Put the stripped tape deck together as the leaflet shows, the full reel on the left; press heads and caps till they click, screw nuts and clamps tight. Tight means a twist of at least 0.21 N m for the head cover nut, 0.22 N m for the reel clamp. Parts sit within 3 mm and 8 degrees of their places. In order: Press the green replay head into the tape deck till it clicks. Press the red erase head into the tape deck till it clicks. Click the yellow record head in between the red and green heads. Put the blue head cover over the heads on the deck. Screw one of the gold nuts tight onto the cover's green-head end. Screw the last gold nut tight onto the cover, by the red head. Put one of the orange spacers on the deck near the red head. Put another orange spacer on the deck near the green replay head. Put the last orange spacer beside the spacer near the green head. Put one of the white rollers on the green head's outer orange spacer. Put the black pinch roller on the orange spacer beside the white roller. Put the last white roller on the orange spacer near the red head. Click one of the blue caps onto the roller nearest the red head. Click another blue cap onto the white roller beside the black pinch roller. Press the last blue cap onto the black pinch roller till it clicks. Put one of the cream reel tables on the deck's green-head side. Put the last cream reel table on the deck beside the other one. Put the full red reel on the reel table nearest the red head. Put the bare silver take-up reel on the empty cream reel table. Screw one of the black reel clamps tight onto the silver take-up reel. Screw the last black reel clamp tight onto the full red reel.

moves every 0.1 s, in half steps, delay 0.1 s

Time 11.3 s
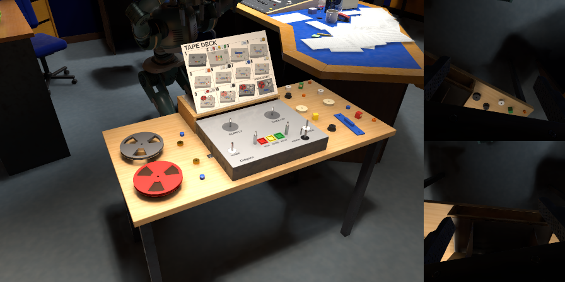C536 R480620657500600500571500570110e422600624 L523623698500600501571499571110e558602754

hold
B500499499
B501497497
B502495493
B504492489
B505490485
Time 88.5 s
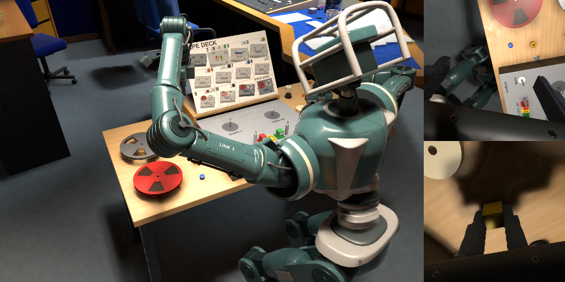C536 R622708578500600500600500502023e687643540 L481623458500600500499500600110e482602391

R479450478501482498500
R463442464500464500500
R448436450499450502500
R441436441500444500500e474482524 Le500498500
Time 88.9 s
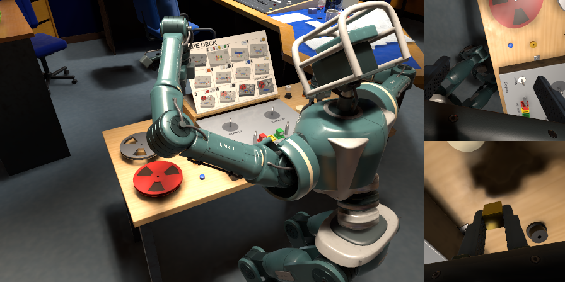C536 R615696571500600501597500524023e685642541 L481623458500600500499500600110e482602391

R435440434498440499500
R432446432498438499500
R430456427498434499500
R428460426499432502500
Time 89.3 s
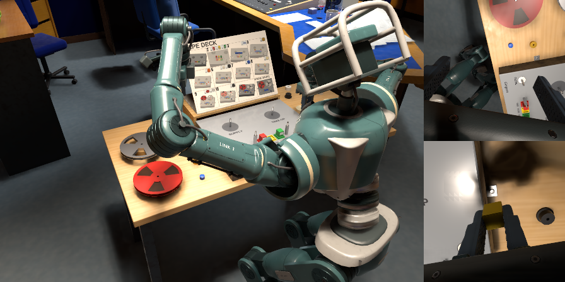C536 R601685556501600501576499565023e675638549 L481623458500600500499500600110e482602391

R426462425499432502500
R426464425500432500500e418468536
R426464425500432500500e414462532
R425466427497432501500
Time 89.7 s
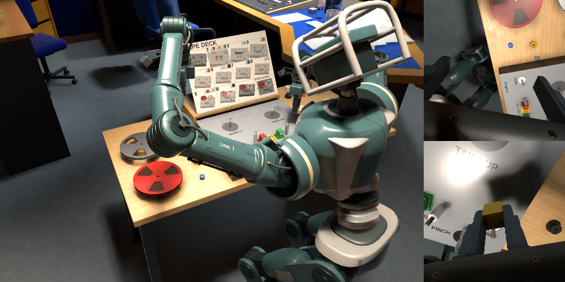C536 R585677540500600501535499594023e658631556 L481623458500600500499500600110e482602391

R426474425497430501500
R424486425500430500500
R428508426500432500500
R432530432499438502500
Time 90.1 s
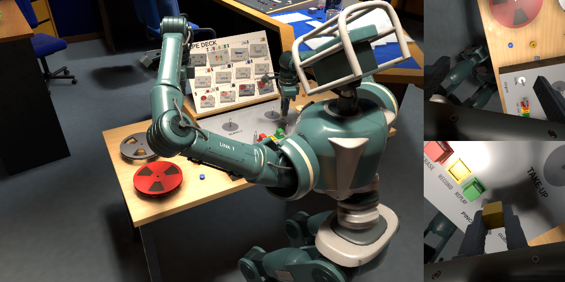C536 R570674524501600501485499599023e636627559 L481623458500600500499500600110e482602391

R445546447497450501500e421512500
R461554461499462502500
R479552478499480502500
R492544492
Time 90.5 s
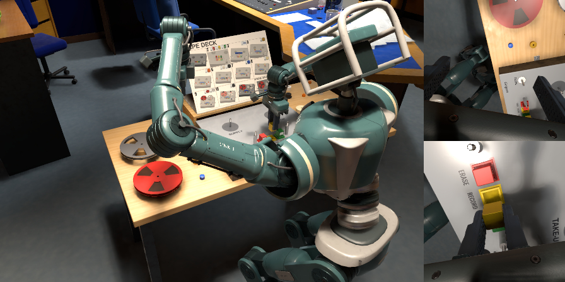C536 R561685515500600500457500590023e622630559 L481623458500600500499500600110e482602391

R500526500
R502510501500500500500
hold
hold
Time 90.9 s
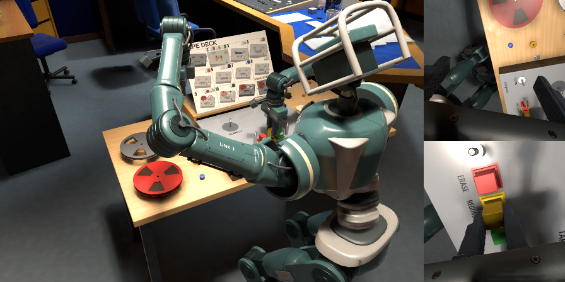C536 R561688515500600500457500590023e622632560 L481623458500600500499500600110e482602391

hold
R500506500
R500514500
R500518500
R500516500
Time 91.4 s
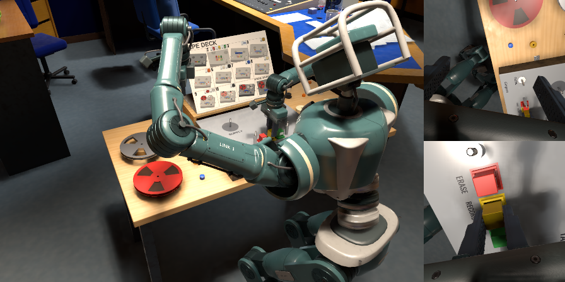C536 R561691515500600500457500590023e622634560 L481623458500600500499500600110e482602391

hold
hold
hold
R500506500
R500510500
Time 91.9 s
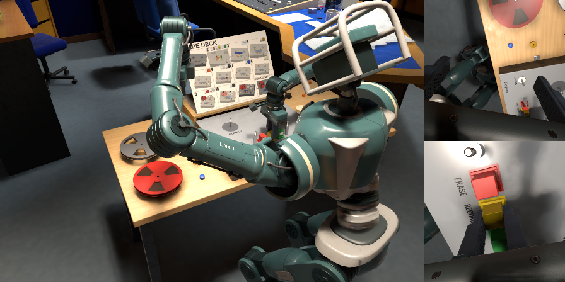C536 R561692515500600500457500590023e622634560 L481623458500600500499500600110e482602391

R500510500
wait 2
R500504500
R500502500
R500498500
hold
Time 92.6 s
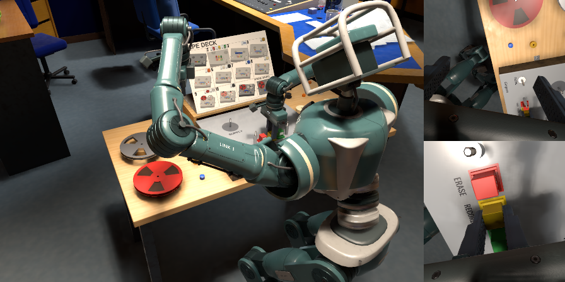C536 R561692515500600500457500590023e622635560 L481623458500600500499500600110e482602391

hold
hold
R500500500
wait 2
R500500500500502500514
R500500500500502500513
R500500500500500500500
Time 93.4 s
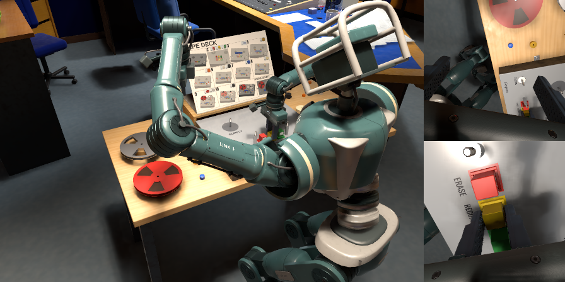C536 R561692515500600500458500591037e622635560 L481623458500600500499500600110e482602391

hold
hold
hold
R500488500
R500476500
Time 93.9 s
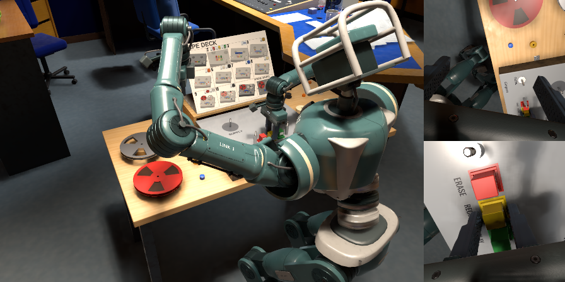C536 R561691515500600500457500590036e622634560 L481623458500600500499500600110e482602391

R500470500
R500474500
R499484502
R500494500
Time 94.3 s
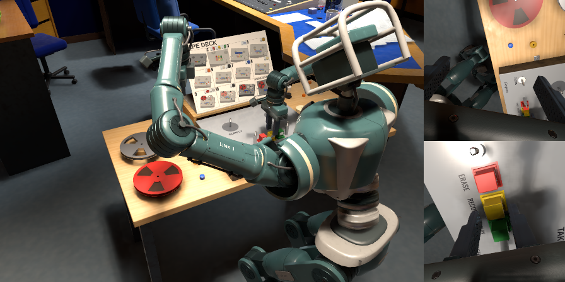C536 R561686515500600500457500591036e622632560 L481623458500600500499500600110e482602391

hold
hold
R503484503500500500497
R509468510500502500500
R524460526500514500500
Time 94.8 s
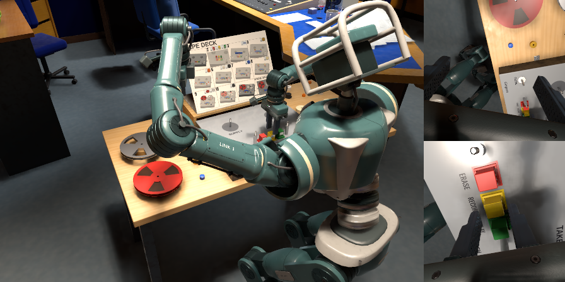C536 R561684516500600500458500591033e624630560 L481623458500600500499500600110e482602391

R542462543500530500500e567482502
R563472559500540500500e597488499
R576482569500546500500
R585496571500548500500
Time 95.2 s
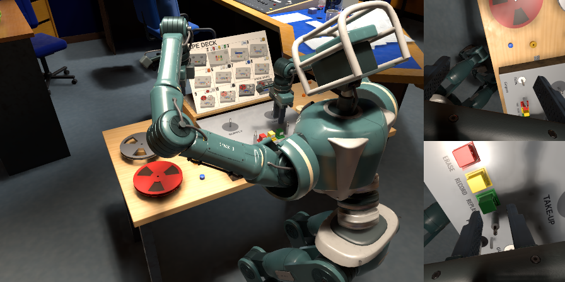C536 R572677526500600500479500598033e642628559 L481623458500600500499500600110e482602391

R588508568501548498500
R590518564501548498500
R590522562501548498500
R594524559501548498500
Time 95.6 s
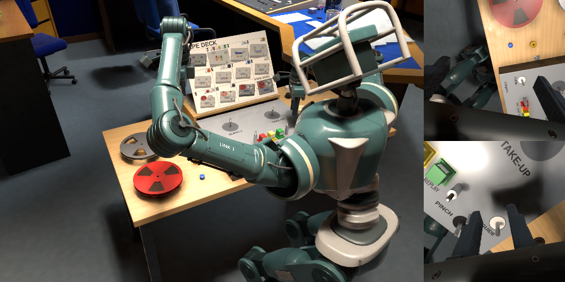C536 R590679540500600500515500599033e667635553 L481623458500600500499500600110e482602391

R595526553500548500500
R596526549500548500500
R597528548501548498500
R599528544501548498500
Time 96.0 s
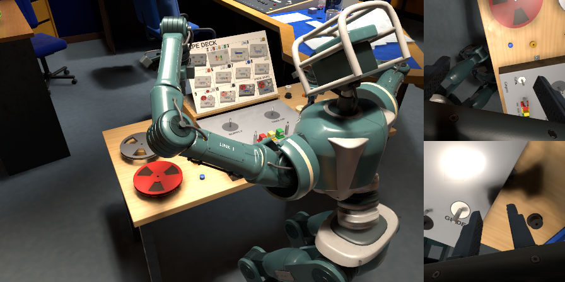C536 R610684552500600500548500588033e687641540 L481623458500600500499500600110e482602391

R600528540501546498500
R603526535500546500500e557522420
R604526531500548500500e552520422
R604526527501548498500e545522424
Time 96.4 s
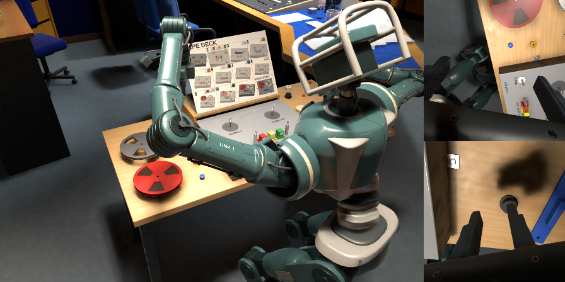C536 R632690560499600500575501566033e700645523 L481623458500600500499500600110e482602391

R603526524501546498500
R594522520501542498500
R580522516501536498500
R554522511501524498500
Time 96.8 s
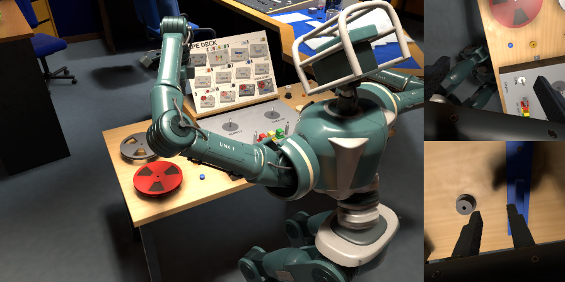C536 R653695565500600500592500538033e706647510 L481623458500600500499500600110e482602391

R528524506500512500500
R510516502
hold
R500500500
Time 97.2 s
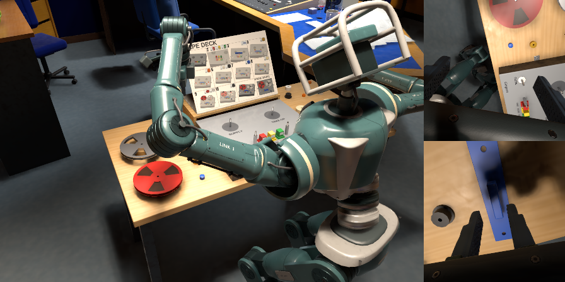C536 R658699566500600500595500530033e707647508 L481623458500600500499500600110e482602391

hold
R500502500
R502510501500502500500
R502522501
R502538501e501504498
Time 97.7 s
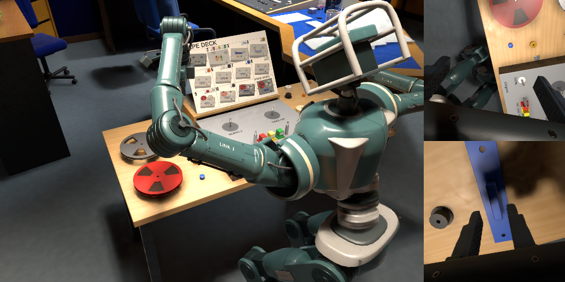C536 R659701566500600500596500530033e707647508 L481623458500600500499500600110e482602391

R502546501e501506498
R501540503
R499530502
R498518499
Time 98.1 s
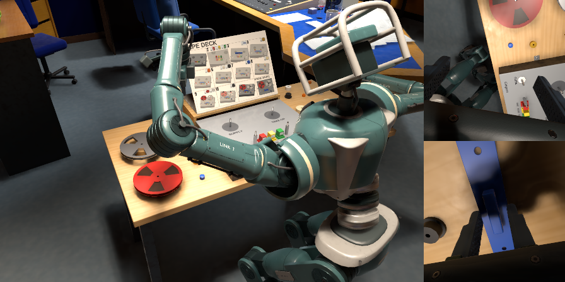C536 R659710566500600500596500530033e707648508 L481623458500600500499500600110e482602391

hold
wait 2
R500500500500500500467
hold
hold
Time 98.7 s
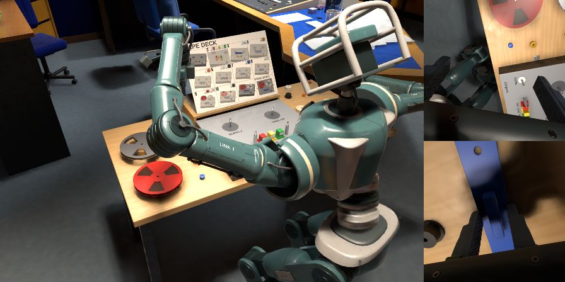C536 R659711566500600500596500530027e707648508 L481623458500600500499500600110e482602391

hold
hold
hold
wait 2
R498484499
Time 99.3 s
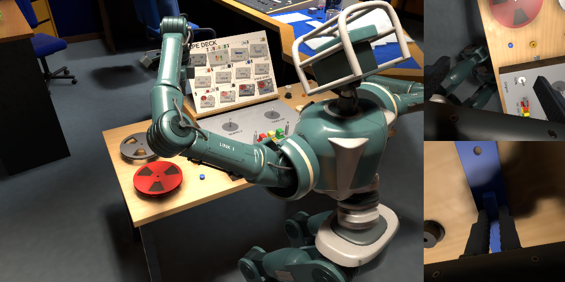C536 R659711566500600500595500530013e707648508 L481623458500600500499500600110e482602391

R491468496500498500500
R473458486500488500500
R454458475500476500500
R434456466500464500500e492502523
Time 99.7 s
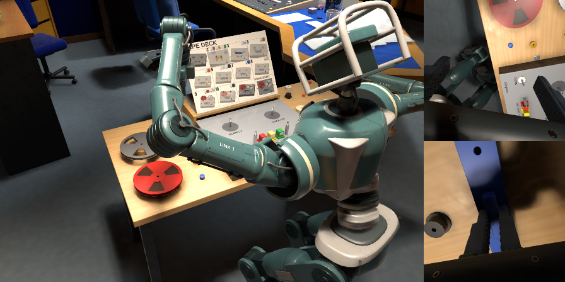C536 R655704564500600500594500535013e706647509 L481623458500600500499500600110e482602391

R419456460500458500500e486502537
R414454457500458500500e481494548
R415454455498458499500e471492559
R415454455498458499500
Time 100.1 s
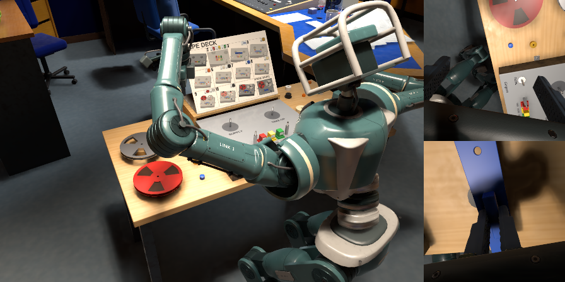C536 R638694556500600501579499561013e702646519 L481623458500600500499500600110e482602391

R414456457499458502500
R414456457499456502500
R414456457499456502500
R414458457500458500500
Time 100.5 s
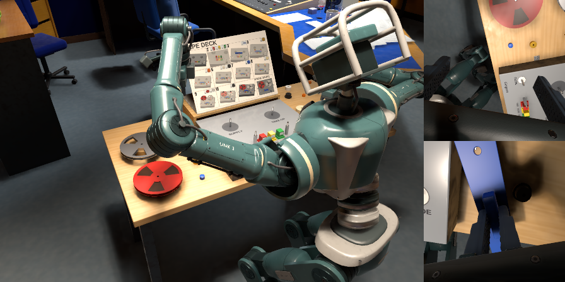C536 R620685546500600501556499583013e691642535 L481623458500600500499500600110e482602391

R413462455500458500500
R409466453497456501500
R409472453497454501500
R408478455499454502500e393458553
